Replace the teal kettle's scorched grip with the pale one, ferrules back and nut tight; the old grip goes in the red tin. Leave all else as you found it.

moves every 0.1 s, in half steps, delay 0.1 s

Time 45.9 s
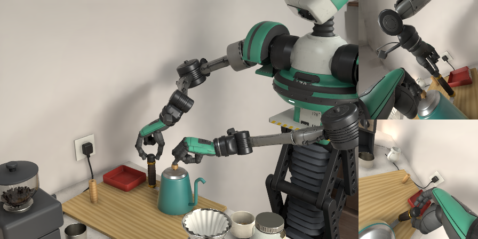C521 R473660580500600500403500525029t515525624i524569625m506568625r490540566l479539559e510612659 L495658563435576505576565493000t521456580i517449625m506456575r490460566l478461560e601605504

hold
Rt500503500i500496500m500496500
Li500502499
R500504500i500496500m500496500
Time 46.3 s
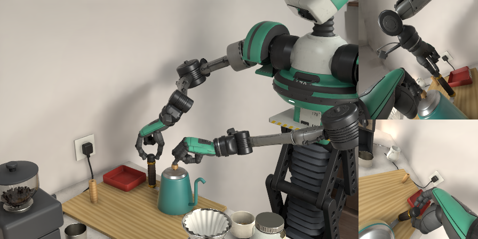C521 R473661581501600500403500526024t515527624i524566625m506566625r490540566l479539559e510612659 L495658562435576505576565493000t521456580i517449625m506456575r490460566l478461560e601605504

Rt501500500i500501500m499500500
R498502500500482500500t502516496i499494498m500494497r500500498l500500499
R498500498500458500500t504534486i497484494m499485493r500500497l500500497
R498500500498430500500t506544477i497477491m499479490l501500497
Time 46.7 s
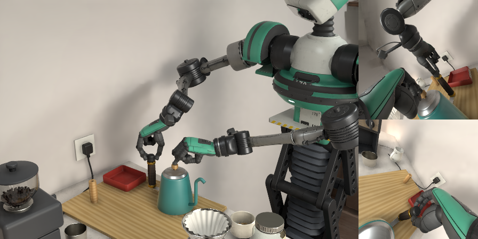C521 R473661580500600501401500511017t516531623i523564625m506562623r490540565l479539558e510610663 L495658563435576505576565493000t521456580i517449625m506456575r490460566l478461560e601605504

R498500500498404500500t505542476i497476490r500500497
R500500500498392500500t505541477i497475490m500481491r500500497l501501498
R500498498498394498500t505536481i495478492m501488494l500500498
R501498496498402498500t504528487i494482494m501491496r500500497l500500498
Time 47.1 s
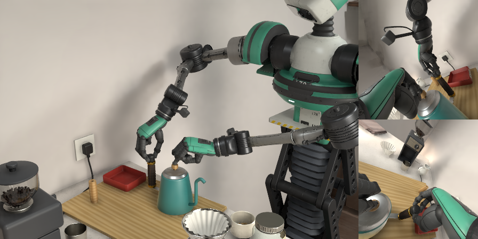C521 R472661581500600502420501440011t514535622i529564625m506558623r490540561l479540555e513598677 L494658563435576505576565493000t521456580i517450625m506456575r490460566l478461560e601605504

R503500492498412498500t504520492i492485495m500494497l500500498 Li500501499
R501498492496420499500t503511496i496488496m501498499r500501497l500501498
R501498492496424499500t501505499i497491498m501502501r500501497l500501498
R501498492498422498500t500502500i498492498m501504502l500501498 Li500500499
